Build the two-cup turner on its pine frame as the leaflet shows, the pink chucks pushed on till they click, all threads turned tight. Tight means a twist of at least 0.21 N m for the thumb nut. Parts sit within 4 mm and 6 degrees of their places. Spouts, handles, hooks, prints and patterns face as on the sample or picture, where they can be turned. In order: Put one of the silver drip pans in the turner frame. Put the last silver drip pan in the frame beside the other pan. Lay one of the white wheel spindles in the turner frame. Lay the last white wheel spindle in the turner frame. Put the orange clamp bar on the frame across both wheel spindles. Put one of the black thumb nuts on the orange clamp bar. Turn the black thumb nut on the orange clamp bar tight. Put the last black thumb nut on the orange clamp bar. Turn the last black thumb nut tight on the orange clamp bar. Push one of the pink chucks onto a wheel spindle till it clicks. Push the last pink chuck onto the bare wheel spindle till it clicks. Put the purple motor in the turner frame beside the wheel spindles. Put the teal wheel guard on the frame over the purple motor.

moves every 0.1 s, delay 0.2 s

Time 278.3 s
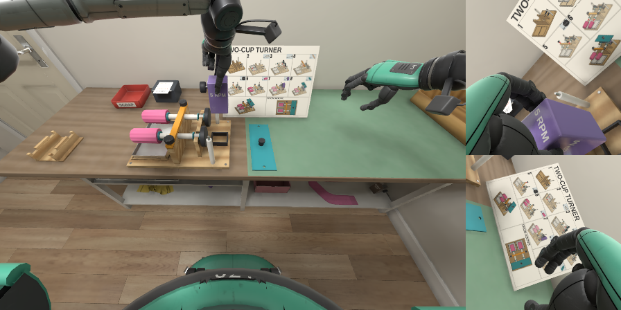C552 R589564349507591540431475568041t515519624i524575626m506575626r490540566l478539560e628531235 L488559363478598500499500400044t515484624i524424625m506424625r490458556l478459551e424509295 E500546

hold
hold
hold
hold
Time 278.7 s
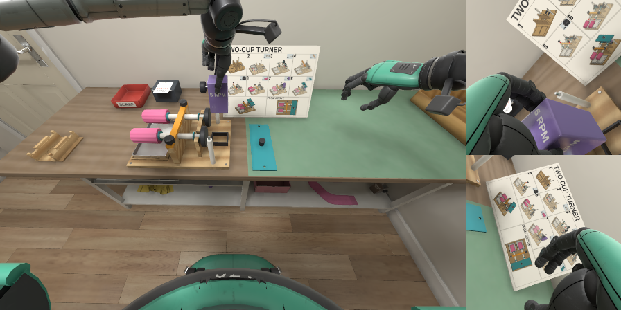C552 R589564349507591540431475568041t515519624i524575626m506575626r490540566l478539560e628531234 L489559363478598500499500400044t515484624i524424625m506424625r490458556l478459551e425509295 E500546

hold
L499499501
L499502503
L499517500
L501533495
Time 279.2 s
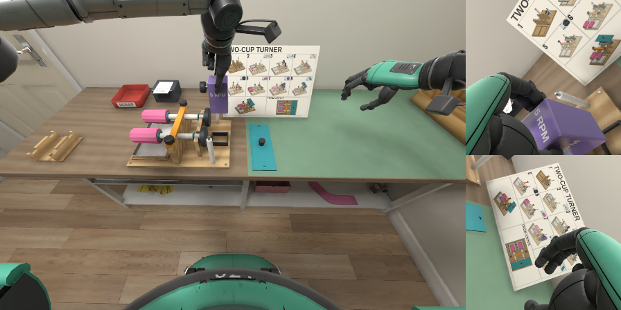C552 R589564349507591540431475568041t515519624i524575626m506575626r490540566l478539560e628531234 L488559364478598500499500400044t515484624i524424625m506424625r490458556l478459551e425510295 E500546

L500546492
L499549493e496517503
L496548497500500499500e497517503
L494541501e496517502
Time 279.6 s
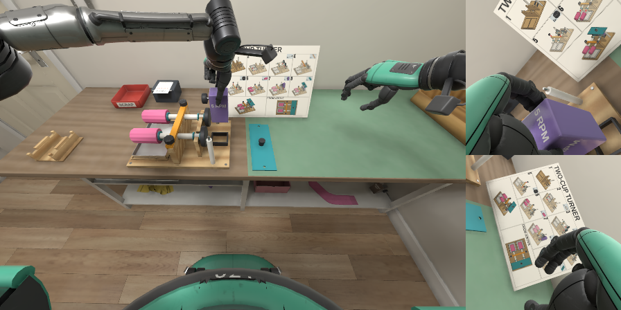C552 R589564349507591540431475568041t515519624i524575626m506575626r490540566l478539560e628531234 L488571362478598500499500400044t515484624i524424625m506424625r490458556l478459551e424515296 E500546

L493530503e498514502
L494517504
L497506503
hold
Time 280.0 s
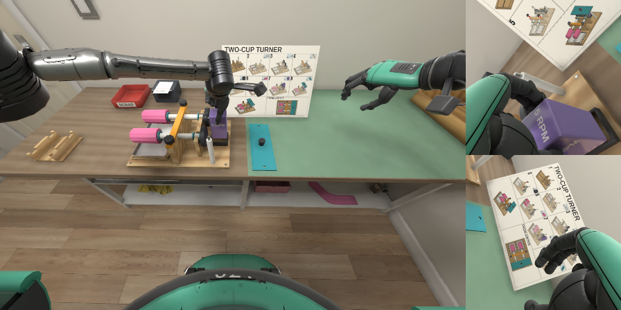C552 R589564349507591540431475568041t515519624i524575626m506575626r490540566l478539560e628531234 L486589362479598500499500400044t515484624i524424625m506424625r490458556l478459551e422521297 E500546

hold
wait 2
L500499500500501500500
L500501500
L500503501500501500500
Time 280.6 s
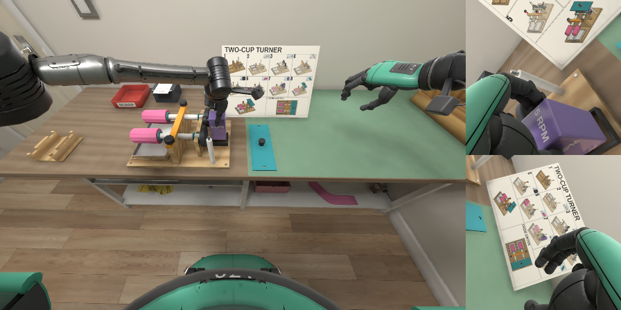C552 R589564349507591540431475568041t515519624i524575626m506575626r490540566l478539560e628531234 L486591363479598500499500400044t515484624i524424625m506424625r490458556l478459551e422522297 E500546

L501505501
L501505500
L501505500
L500505500500501500500
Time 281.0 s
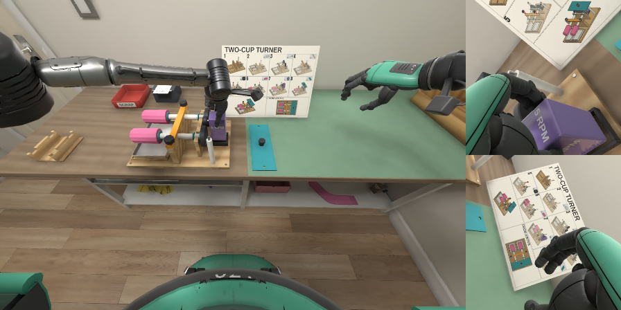C552 R589564349507591540431475568041t515519624i524575626m506575626r490540566l478539560e628531235 L486592364479598500498500400044t515484624i524424625m506424625r490458556l478459551e422523297 E500546

L500505499
L499505499
L500505500
L500505500
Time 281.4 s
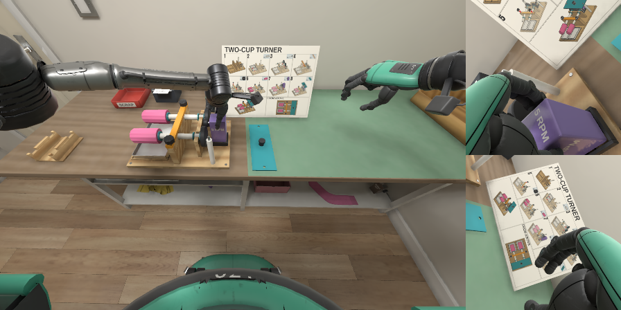C552 R589564349507591540431475568041t515519624i524575626m506575626r490540566l478539560e628531235 L486595363479598500497500400044t515484624i524424625m506424625r490458556l478459551e423525297 E500546

L500505499
L500505499
L500505500
hold
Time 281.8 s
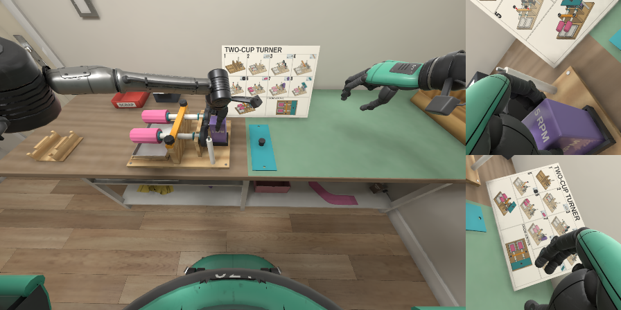C552 R589564349507591540431475568041t515519624i524575626m506575626r490540566l478539560e628531234 L486597363479598501497500400044t515484624i524424625m506424625r490458556l478459551e423526298 E500546

hold
hold
L500501500t500479496i499511498m501511497r500499500l500499500
Lt500490499i499505499m500505499
Lt500501500i500499500m499500500r500501500l500501500
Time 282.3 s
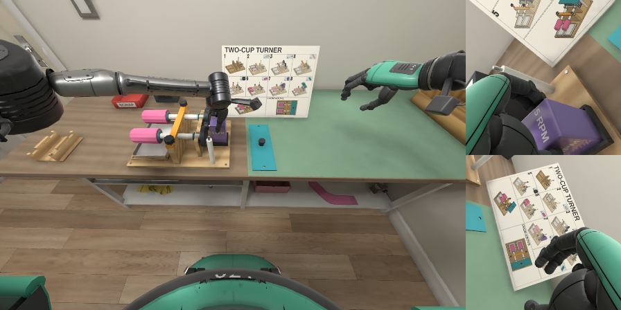C552 R589564349507591540431475568041t515519624i524575626m506575626r490540566l478539560e628531235 L486599364479598501497500400044t515484624i524424625m506424625r490458556l478459551e423527298 E500546

Lm499499500r500501500l500501500
Lt501501500i500498500m500498500
Lt500501500i500497500m500497500
Lt500503500i500496500m500496500
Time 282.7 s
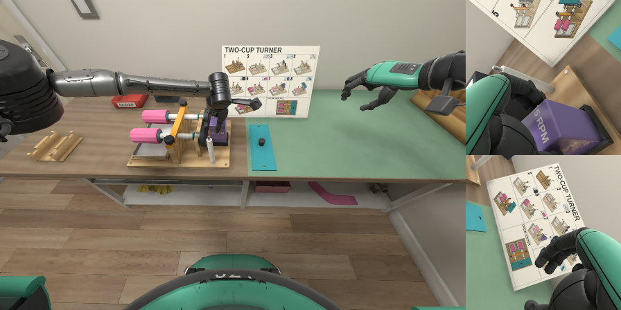C552 R589564349507591540431475568041t515519624i524575626m506575626r490540566l478539560e628531235 L486599364479598501497500400048t515486624i523423625m506423625r490458556l478459551e423527298 E500546

Lt500507500i500493500m500492500r500501502l500500503
Lt500505500i500494500r500501506l501501503
Lr500501505l501502506
hold
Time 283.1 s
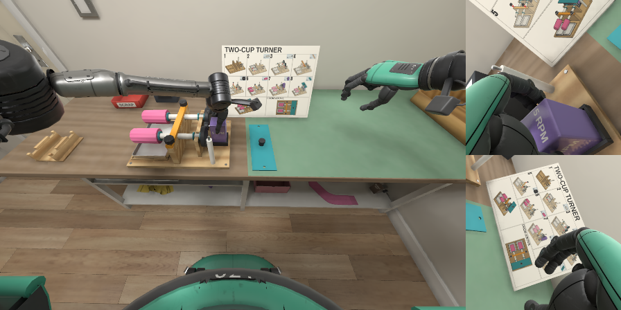C552 R589564349507591540431475568041t515519624i524575626m506575626r490540566l478539560e628531235 L486599364479598501497500400055t515489624i523419625m506419626r490459556l478459551e423527298 E500546

L500497500r500499504l500501504
L500492500r500500504l500500503
L500484500r500499503
L500478499r500500502e498487498
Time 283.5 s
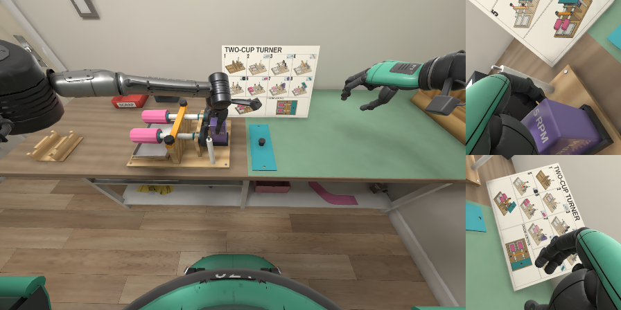C552 R589564349507591540431475568041t515519624i524575626m506575626r490540566l478539560e628531235 L486599364479598501497500400062t515492624i523415625m506414625r490460562l478461557e423527298 E500546

L500479499
L499484500
L500490500
L500496500
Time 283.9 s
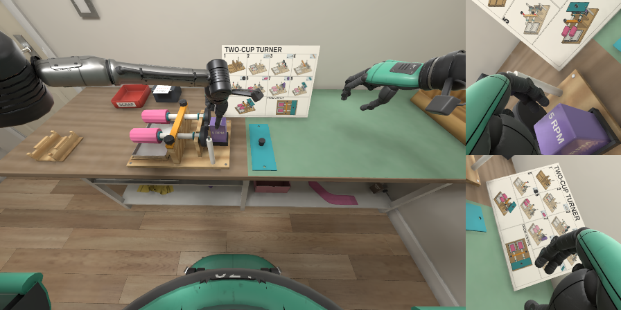C552 R589564349507591540431475568041t515519624i524575626m506575626r490540566l478539560e628531235 L486591363479598501497500400063t515492624i523415625m506414625r490459566l478461559e422523297 E500546

hold
hold
hold
hold
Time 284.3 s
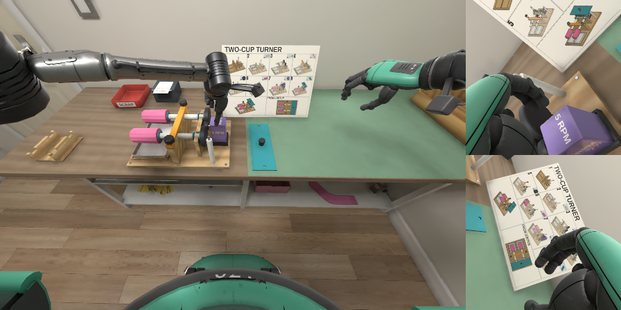C552 R589564349507591540431475568041t515519624i524575626m506575626r490540566l478539560e628531235 L486589364479598501497500400063t515492624i523415625m506414625r490459566l478461559e422522297 E500546

R496496501499499500500t500499501i500501500m500502500 L495495499501501500500
R489493502498499500500 L489490497502503501500
R476496505496497500500 L478482495503507501500
R465503507494496500500i500501500 L467476493504510500500
R458512509493495500500 L458473491505513500500e450489471
R456520510492495500500 L453473489505514500500e449492465
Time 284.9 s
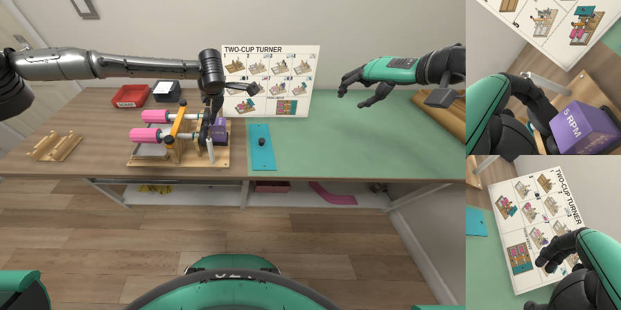C552 R584562350506592538430477567043t515518625i524576626m506577626r490540566l478539560e627532238 L481585363478597504492502400063t515492624i523415625m506414625r490459566l478461559e416520295 E500546

R456527510492495500500 L451474489505514500500e450497459
R458530509492495500500 L451475489505514500500e453500455
R460534509492494500500 L450479488505514501500
R461532509492494500500 L449478489505514501500
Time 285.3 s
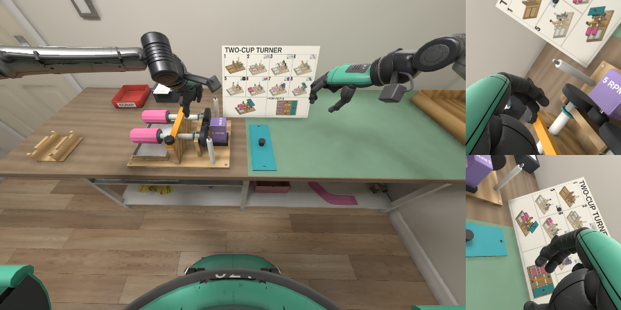C552 R567570353504596528425484564044t515518625i524576626m506577626r490540566l478539560e624536253 L463574359480597516473510404063t515492624i523415625m506414625r490459566l478461559e396517281 E500546

R462536508492495500500 L448482489505514501500
R463536508493495500500 L447483489505514500500
R464537508493495500500 L447486488505514500500
R466538508492494500500e474511529 L446490488505514501500
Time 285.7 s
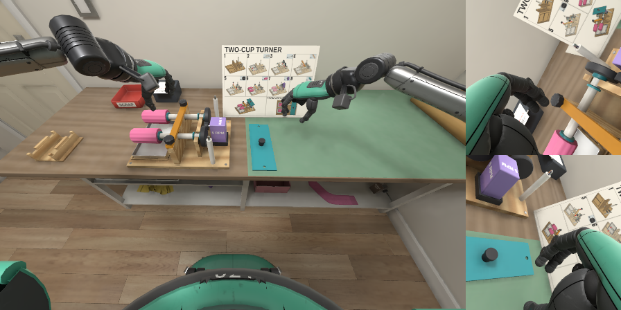C552 R551584357502599516420492560044t515518625i524576626m506577626r490540566l478539560e617542267 L443565355483595527454517413063t515492624i523415625m506414625r490459566l478461559e380521260 E500546

R470537507493495500500e474512526 L449497490505513501500
R474533507494496500500e476513520 L454503491504512501500
R482526504495497500500 L468508493503509500500
R490515503497498500500 L481508496502506500500
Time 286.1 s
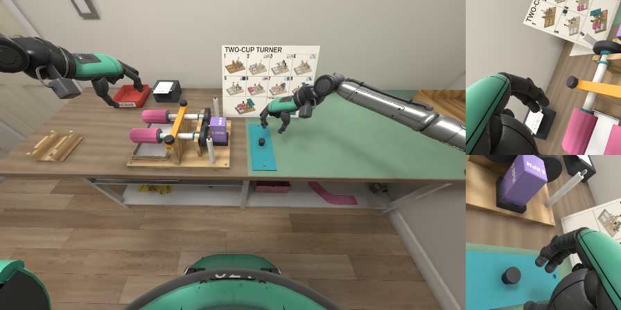C552 R537600360501600505416498554044t515518625i524576626m506577626r490540566l478539560e606547278 L421561351490592537439523424063t515492624i523415625m506414625r490459566l478461559e372529241 E500546

R497507501 L493506498
R499502500 L498502499500501501500
L501500500
hold
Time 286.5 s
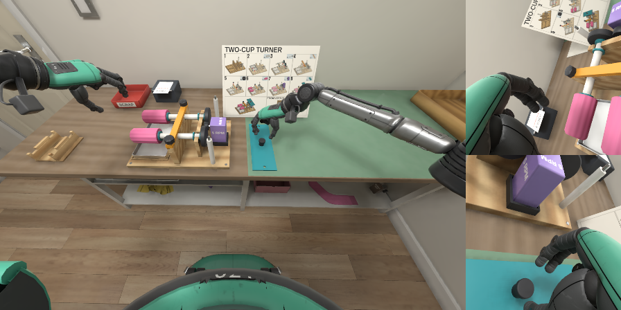C552 R531608361501600500414501551044t515518625i524576626m506577626r490540566l478539560e600551283 L412564349493591540432525431063t515492624i523415625m506414625r490459566l478461559e372532235 E500546

R500501500
R500504500
R501508500t500503500i500497500m500497500
R501513500500499501500t500507499m500497499r500500499
